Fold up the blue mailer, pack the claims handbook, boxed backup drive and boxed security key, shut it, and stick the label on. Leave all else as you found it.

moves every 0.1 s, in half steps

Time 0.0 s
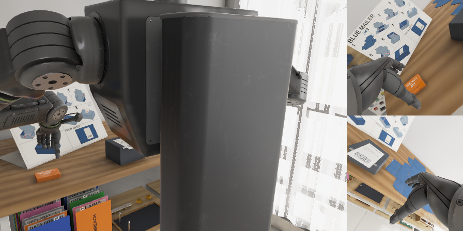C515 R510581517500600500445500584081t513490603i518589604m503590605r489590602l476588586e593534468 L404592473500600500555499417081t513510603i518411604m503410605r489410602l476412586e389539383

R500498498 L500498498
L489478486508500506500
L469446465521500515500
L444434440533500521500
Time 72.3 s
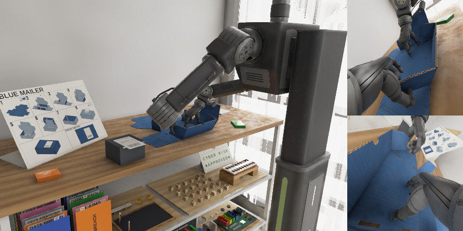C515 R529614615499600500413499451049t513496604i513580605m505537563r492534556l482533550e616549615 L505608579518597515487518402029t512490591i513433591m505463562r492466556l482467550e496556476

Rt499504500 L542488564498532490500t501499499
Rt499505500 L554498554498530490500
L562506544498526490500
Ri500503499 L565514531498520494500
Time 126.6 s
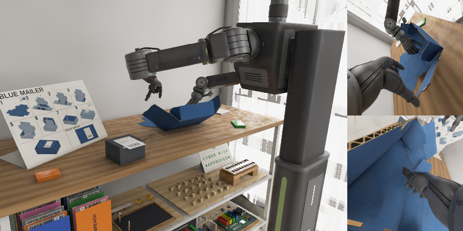C515 R531606620517599497413514452000t554580567i519568588m504570593r489566589l474558577e613541620 L480570589484598514435500424055t512507604i513416605m505463563r492466556l482468550e476521493

R553516480496500498500 L519524523502504502500t501494502i500509502m500500499r500500499l500500499
R533528479504498502500 L519526523502504502500t501498501i500503498m500500499r499500500l500499500
R521536481510498504500 L519526523502504502500t501496500m501500500r499500500
R515538485516498509500 L517526521504504502500t500499498i500499494m500500501r500500501l500500501
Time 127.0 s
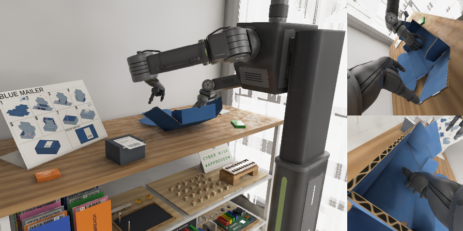C515 R538610617517599498413514452000t554580567i519568588m504570593r489566589l474558577e620543620 L483575593483597515433500426048t513503605i513422605m505463562r491466555l482467550e477524497

R513536484522496511500 L517524521504504502500t500498497i500502493e505508526
R508532488522496513500 L519524521504504502500t499497495i500504494
R506524492518496511500 L519524523502504502500t500496494i500504494
R504520496512498508500 L519524523502504502500t500496494i500504494
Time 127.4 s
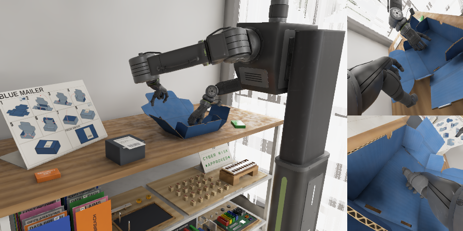C515 R540616616511599510413514452000t554580567i519568588m504570593r489566589l474558577e624545619 L486580597483597517431500427042t513499601i513426597m505463563r492466556l482467550e478525501

R502514498 L517524523502506502500t500495494i500504494
R504512498 L517524523t500495494i500504496
L519526523502504502500t499495494i500505498
R504510500m499502502 L517526523502504504500t500496496
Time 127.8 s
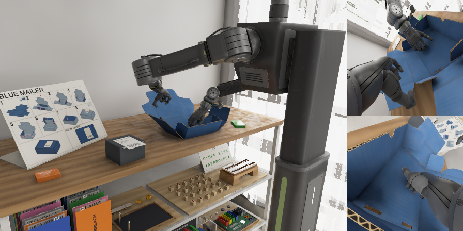C515 R539617616507599513413513452000t554580567i519568588m504569591r489566589l474558577e625546619 L488584601482597518429500429033t513493593i513431591m505463563r492466556l482467550e480528506

L517524523t500495497i500503500
Rm500503503 L513516515502502502500t500498499m500500499r500500499
Rm500504504 L508508508t500495499i501505499m500500498r500500498l500500498
Rm500504505 Lt500498500i500501500m500500499r500500499l501500500
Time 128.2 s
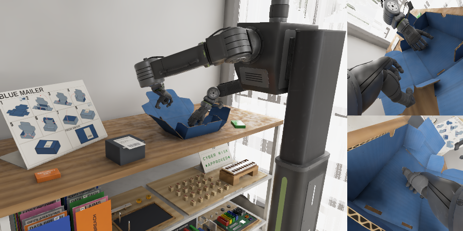C515 R539617616507599512413512452000t554580567i519568588m504569591r489566589l474558577e625546619 L491587604481596519428500430027t513489591i513435591m505463562r492466555l482467550e481530509

R504508500m500504504
Rm500504505 L502500500m500500501r500500501l500500501
Rm500505505 Li500499500
Li500499500
Rm499506505
Rm499507505
L500500500
L498500500
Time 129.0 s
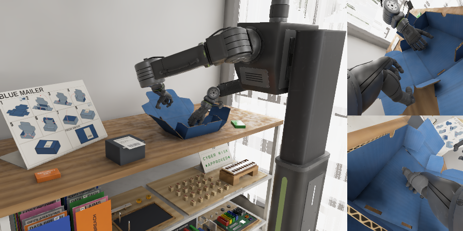C515 R539617616507599512413512452000t554580567i519568588m504569592r489566589l474558577e625546619 L491588604481596520428500430025t513487591i513435591m505463562r492466555l482467550e481530509

Rm500508505
hold
hold
Rm500509505 L496518492t500499500i500501500
R504514500 L493536484t501495499i501505499m500500499r500500499l501500499
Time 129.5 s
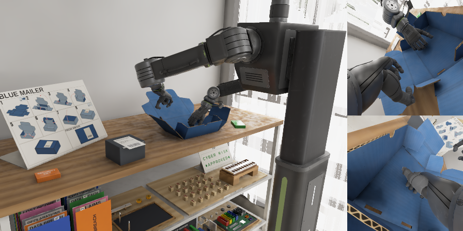C515 R539617616506599512413512452000t554580567i519568588m504569593r489566589l474558577e625546619 L490588604481596520428500430025t513487591i513435591m505463562r492466555l482467550e481530509

R504516500 L491550482498502498500t500499500i500502500m501500500r500499500l501500500
Rm499510505 L491554486t501494499i501506499m500500498r500500498l500500498
R504518500 L492556492t500501500i500500501m500500501r500500501l500500501
L496554498t500498500i500503500m499500500r500501500l500500499
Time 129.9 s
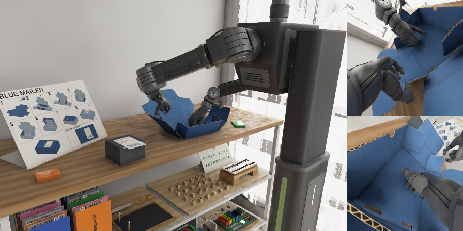C515 R539617616506599512413511452000t554580567i519568588m504569593r489566589l474558577e625546619 L489597601482597519428500431018t514482590i514440591m505463561r492466554l482467549e483535508

L500538502t500493499i501508498m500500499r500500499l500499499
Rm500511505 L502520502t500498500i500504500m500500501r500500501l501500500
L504504502t501497501m500500501r500500501l500500501
Rm500512505 L504500502t500499500i500501500m500500501r500500501l500500501
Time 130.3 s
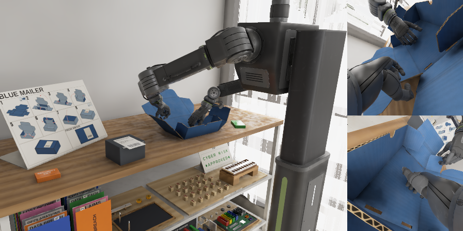C515 R539617616506599512413511452000t554580567i519568588m504569593r489566589l474558577e625546619 L489602602482597519428500431013t514479590i514444591m505464562r492467555l482467550e485538509

L504498502t501492498i501508497m500500498r500500498l500500498
Rm499512505 L504498504t500498500i500504501m500499500r500499500l501500500
L504498504t500497501i500503502m500500501l500500501
Rm499513505 L504498502t500499501i500502502r500500501l500500501
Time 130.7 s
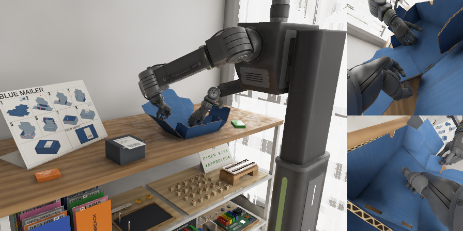C515 R539617616506599512413511452000t554580567i519568588m504570593r489566589l474558577e625546619 L490602602482597519428500431007t514475590i515448591m505463562r492466555l482467550e485537510

L504498502t500498500i500503500
L504498502t501497500i501505500
L504498502t500497500i500505500
L504498502t500496500i500505500
